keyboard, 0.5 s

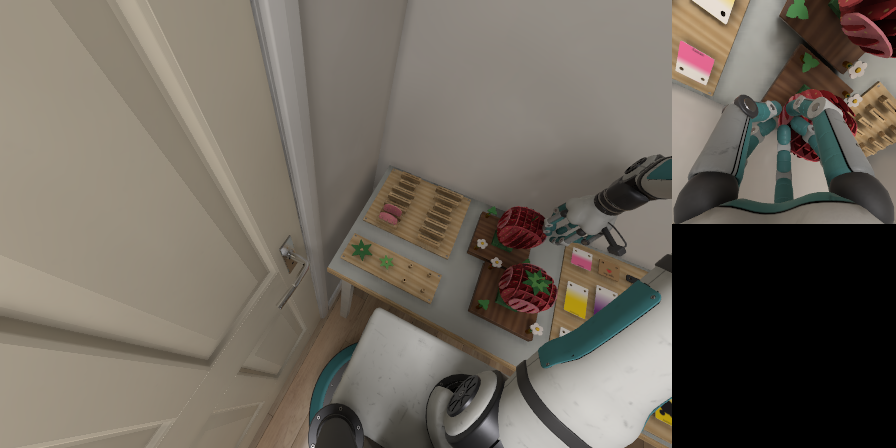R 599 685 365, -7 100 4, -67 -8 74, 19, tips 0 -19 147, 17 -6 147, 10 13 145, -10 14 146, -18 -5 146. Base. Camera 832, 0 87 50, 100 0 0

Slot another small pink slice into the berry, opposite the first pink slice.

> a8 r4 w4 z3 middle 0 1 1 ring -1 1 1
